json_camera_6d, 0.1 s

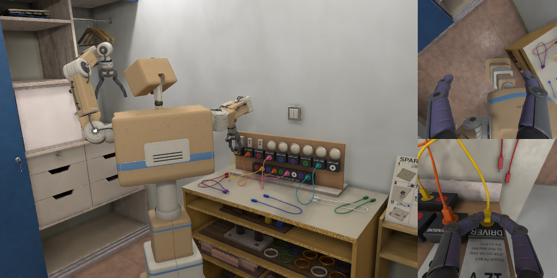R 180 83 2118, 21 89 41, -78 -10 62, 6, tips 0 -11 145, 0 11 145. L -510 -224 1700, 1 93 38, 95 -12 28, 126, tips 0 75 146, 0 -74 147. Base. Camera 741, -5 -97 -23
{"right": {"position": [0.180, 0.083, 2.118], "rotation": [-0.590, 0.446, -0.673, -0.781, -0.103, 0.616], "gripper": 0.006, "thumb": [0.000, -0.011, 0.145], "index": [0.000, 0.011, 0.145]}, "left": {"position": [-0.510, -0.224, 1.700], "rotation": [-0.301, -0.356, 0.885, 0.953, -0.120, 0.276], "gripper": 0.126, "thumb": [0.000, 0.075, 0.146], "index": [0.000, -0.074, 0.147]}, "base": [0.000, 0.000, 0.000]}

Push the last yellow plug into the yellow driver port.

{"right": {"position": [0.184, 0.083, 2.124], "rotation": [-0.592, 0.453, -0.666, -0.779, -0.108, 0.618], "gripper": 0.000, "thumb": [0.000, 0.012, 0.131], "index": [0.000, -0.024, 0.123]}, "left": {"position": [-0.509, -0.224, 1.700], "rotation": [-0.301, -0.356, 0.885, 0.954, -0.120, 0.277], "gripper": 0.126, "thumb": [0.000, 0.075, 0.146], "index": [0.000, -0.074, 0.147]}, "base": [0.000, 0.000, 0.000]}
